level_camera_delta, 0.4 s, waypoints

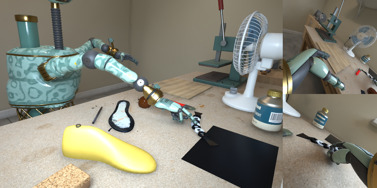R 151 317 604, 39 92 3, 72 -28 -64, 0, tips 28 66 80, 26 96 100, 4 33 54. L -60 176 1091, 41 29 -86, -86 -19 -48, 81, tips 13 10 103, 18 -89 104, 3 -89 105. Camera 307, 1 32 95, 100 -4 0

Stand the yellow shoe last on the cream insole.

R446497503503504508500t500500500i497493503m500500500 L500500500
